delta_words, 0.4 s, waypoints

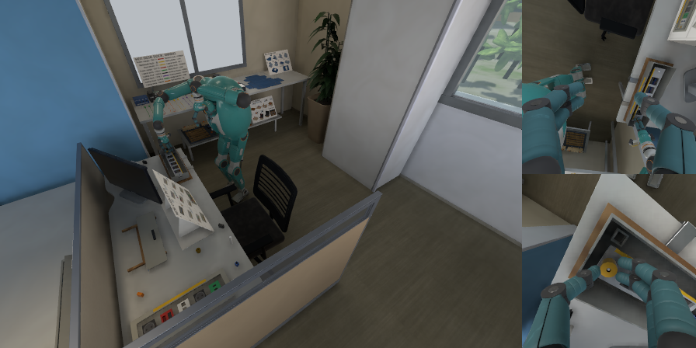R -789 1011 1453, -1 100 0, 92 1 -38, 21, tips 0 -20 145, 12 21 146, -12 17 145. L -405 696 1329, -1 100 -1, -75 -1 -67, 73, tips 0 46 145, 12 -44 147, -12 -44 147. Base. Camera 1815, -2 66 75, 100 3 0

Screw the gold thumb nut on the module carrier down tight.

R left 1 down 1 ccw 40 open 1t500499500i500500500m500500500 L right 0 open 1t500501500i500499500m500500500 B500500500
